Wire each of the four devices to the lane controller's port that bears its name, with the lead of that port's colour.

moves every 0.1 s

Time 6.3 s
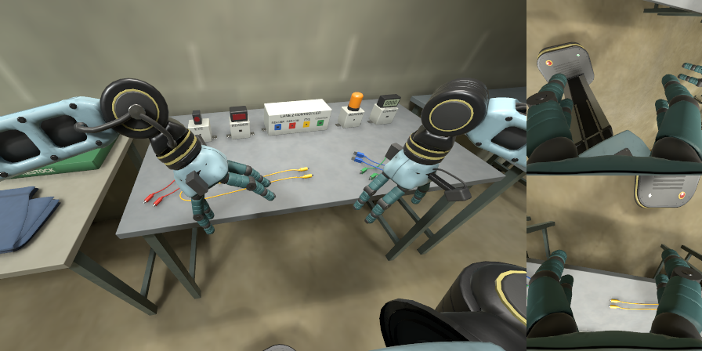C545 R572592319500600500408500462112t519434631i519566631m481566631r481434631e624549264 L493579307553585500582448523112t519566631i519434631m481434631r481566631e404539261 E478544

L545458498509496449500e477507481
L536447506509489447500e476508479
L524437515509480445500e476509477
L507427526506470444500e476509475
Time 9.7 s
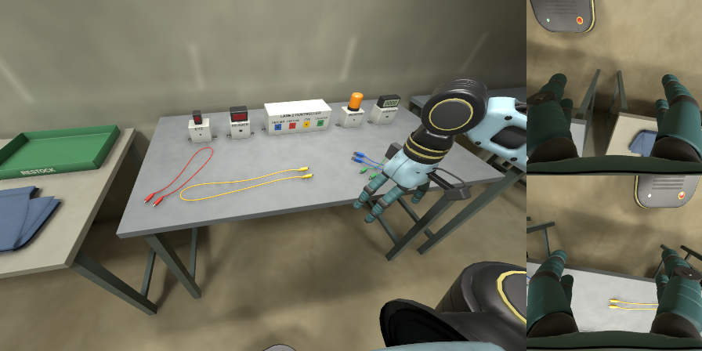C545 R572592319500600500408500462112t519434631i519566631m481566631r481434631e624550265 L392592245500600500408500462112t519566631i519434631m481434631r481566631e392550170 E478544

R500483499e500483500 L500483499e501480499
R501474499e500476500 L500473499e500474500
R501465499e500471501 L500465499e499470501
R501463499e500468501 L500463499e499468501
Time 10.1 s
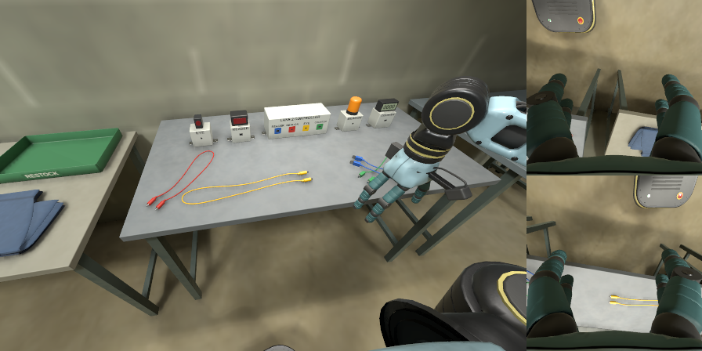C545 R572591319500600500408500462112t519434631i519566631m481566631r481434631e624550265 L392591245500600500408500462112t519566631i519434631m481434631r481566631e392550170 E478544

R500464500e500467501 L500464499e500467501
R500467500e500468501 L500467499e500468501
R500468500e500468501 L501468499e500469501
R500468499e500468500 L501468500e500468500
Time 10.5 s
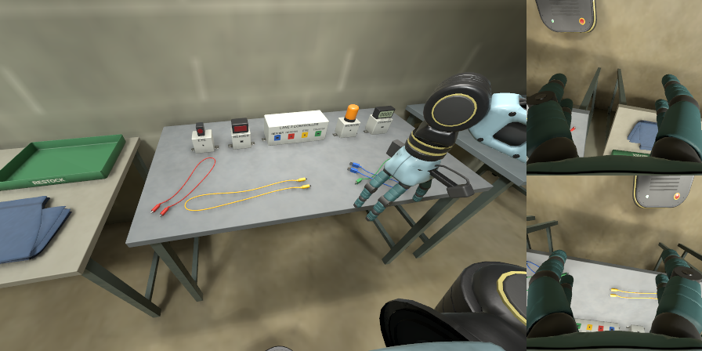C545 R572590319500600500408500462112t519434631i519566631m481566631r481434631e624550265 L392590245500600500408500462112t519566631i519434631m481434631r481566631e392550170 E478544

R500472499e500469499 L501472500e500469500
R500479499e500472498 L500479499e501471499
L500488499
hold
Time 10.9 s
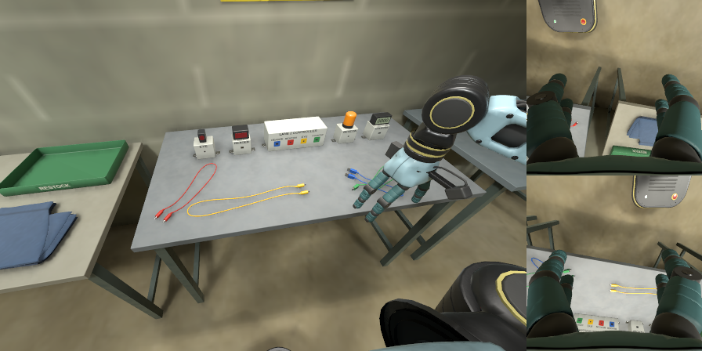C545 R572591319500600500408500462112t519434631i519566631m481566631r481434631e624549265 L392592245500600500408500462112t519566631i519434631m481434631r481566631e392550170 E478544

hold
hold
hold
B501499500
B503496499
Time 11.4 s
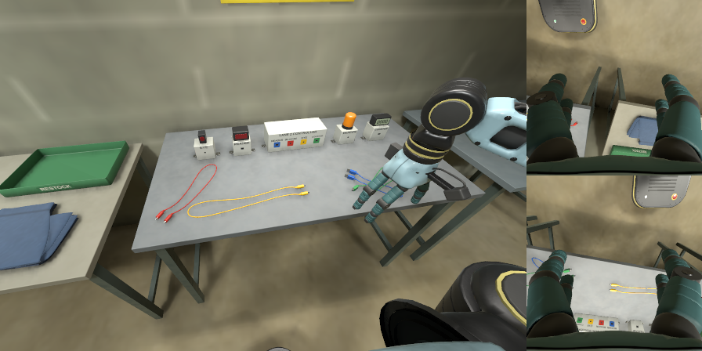C545 R572592319500600500408500462112t519434631i519566631m481566631r481434631e624549265 L392592245500600500408500462112t519566631i519434631m481434631r481566631e393549170 E478544

B506490497
B510482496
B514475494
B518470493
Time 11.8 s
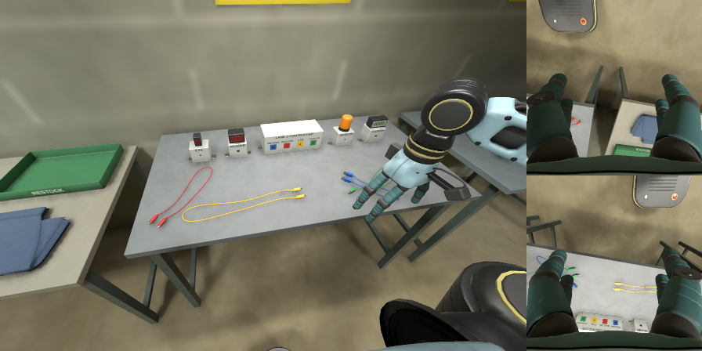C545 R573591319500600500408500462112t519434631i519566631m481566631r481434631e625549266 L392592246500600500408501462112t519566631i519434631m481434631r481566631e393550171 E478544

B522464491
R501500501 B525459490
B527453489
B530449488
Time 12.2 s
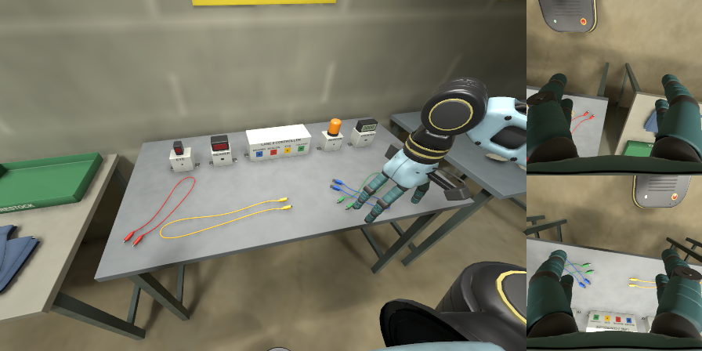C545 R572592319500600500408500462112t519434631i519566631m481566631r481434631e625549265 L392592245500600500408500462112t519566631i519434631m481434631r481566631e393550170 E478544

B532445487
B534442485
B536439485
B537436485
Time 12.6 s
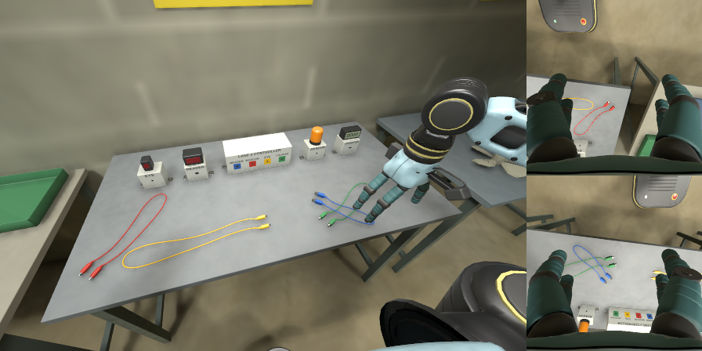C545 R572592319500600500408500462112t519434631i519566631m481566631r481434631e624549265 L392592245500600500408500462112t519566631i519434631m481434631r481566631e393550170 E478544

B538435485
B538434484
B539434483
B538435484
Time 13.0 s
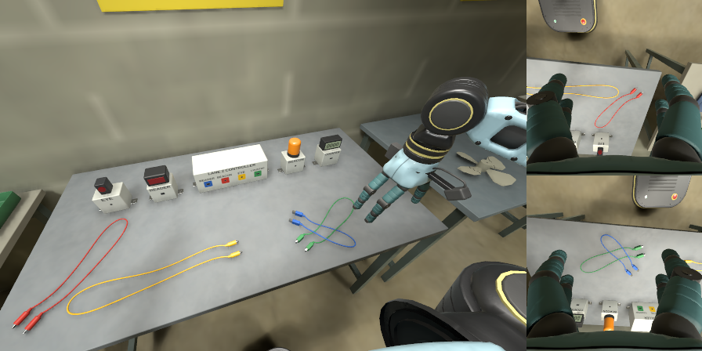C545 R572592319500600500408500462112t519434631i519566631m481566631r481434631e624549265 L392592245500600500408500462112t519566631i519434631m481434631r481566631e393549170 E478544

B538436484
B537438485
B535440485
B533443487
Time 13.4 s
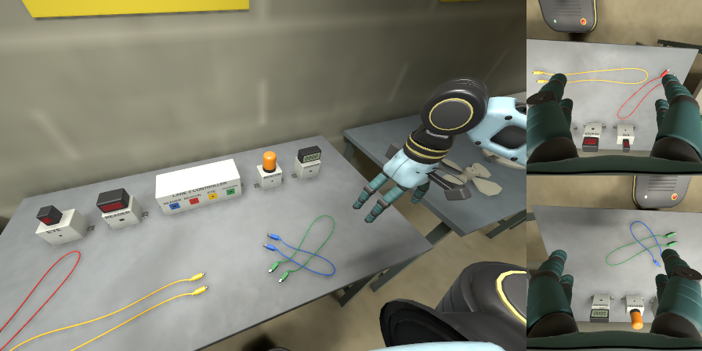C545 R572592319500600500408500462112t519434631i519566631m481566631r481434631e624549264 L392592245500600500408500462112t519566631i519434631m481434631r481566631e392549169 E478544

B531447487
B529452488
B525457489
B522462491
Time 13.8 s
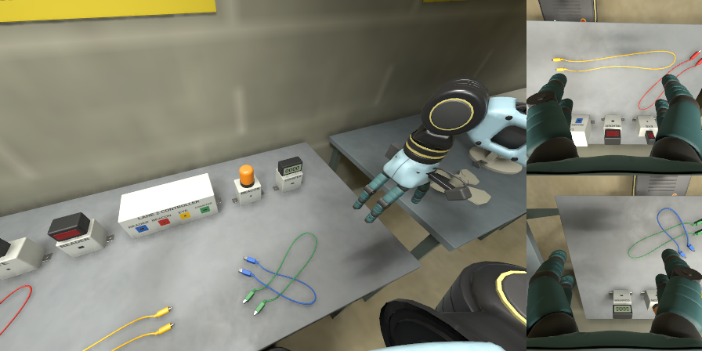C545 R572592319500600500408500462112t519434631i519566631m481566631r481434631e625549265 L392592245500600500408500462112t519566631i519434631m481434631r481566631e393549171 E478544

B519467492
B516473494
B512480495
B509486497
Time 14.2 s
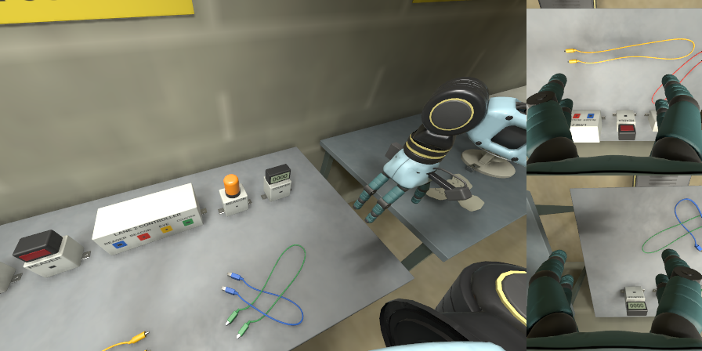C545 R572592319500600500408500462112t519434631i519566631m481566631r481434631e624549264 L392592245500600500408500462112t519566631i519434631m481434631r481566631e392549169 E478544

hold
hold
hold
hold
